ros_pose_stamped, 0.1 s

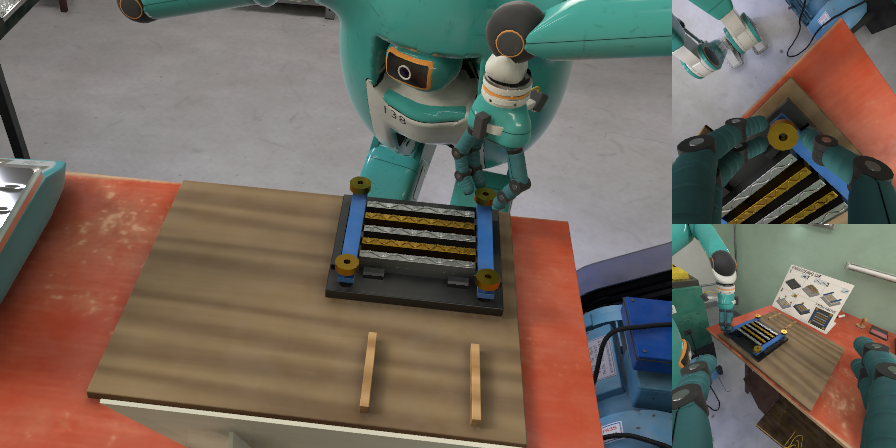R 247 -266 317, 63 71 -32, 78 -58 23, 126, tips 0 -75 146, 12 74 147, -12 74 147. L 330 150 69, -1 0 -100, 52 85 0, 31, tips 0 24 145, 12 -24 146, -12 -23 147. Base. Camera 1238 272 725, -73 -27 -63, -38 93 3
right_pose: {position: {x: 0.2474, y: -0.2659, z: 0.3171}, orientation: {x: -0.695, y: -0.423, z: -0.556, w: 0.171}}
right_gripper: {position: 0.1261}
right_thumb: {thumb_x: 0.0000, thumb_y: -0.0749, thumb_z: 0.1456}
right_index: {index_x: 0.0115, index_y: 0.0736, index_z: 0.1467}
right_middle: {middle_x: -0.0115, middle_y: 0.0736, middle_z: 0.1467}
left_pose: {position: {x: 0.3298, y: 0.1495, z: 0.0687}, orientation: {x: -0.273, y: -0.962, z: 0.001, w: 0.004}}
left_gripper: {position: 0.0306}
left_thumb: {thumb_x: 0.0000, thumb_y: 0.0242, thumb_z: 0.1450}
left_index: {index_x: 0.0115, index_y: -0.0236, index_z: 0.1463}
left_middle: {middle_x: -0.0115, middle_y: -0.0233, middle_z: 0.1467}
base: {forward: 0.0000, left: 0.0000, turn_left: 0.000}

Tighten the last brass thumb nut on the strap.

right_pose: {position: {x: 0.2473, y: -0.2660, z: 0.3172}, orientation: {x: -0.695, y: -0.423, z: -0.556, w: 0.171}}
left_pose: {position: {x: 0.3298, y: 0.1495, z: 0.0667}, orientation: {x: -0.136, y: -0.991, z: 0.002, w: 0.004}}
left_gripper: {position: 0.0236}
left_thumb: {thumb_x: 0.0000, thumb_y: 0.0202, thumb_z: 0.1450}
left_index: {index_x: 0.0115, index_y: -0.0196, index_z: 0.1463}
left_middle: {middle_x: -0.0115, middle_y: -0.0183, middle_z: 0.1467}
base: {forward: -0.0001, left: 0.0000, turn_left: 0.000}
